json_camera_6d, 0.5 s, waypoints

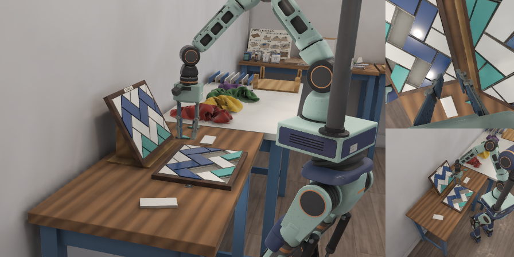R -21 16 1617, -4 96 28, -96 -11 25, 40. Base. Camera 554, 4 -96 -29
{"arm": {"position": [-0.021, 0.016, 1.617], "rotation": [-0.268, 0.260, -0.928, -0.963, -0.109, 0.247], "gripper": 0.040}, "base": [0.000, 0.000, 0.000]}

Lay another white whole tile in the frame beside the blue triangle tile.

{"arm": {"position": [0.039, 0.027, 1.598], "rotation": [-0.664, 0.206, -0.719, -0.747, -0.169, 0.642], "gripper": 0.010}, "base": [0.000, 0.000, 0.000]}
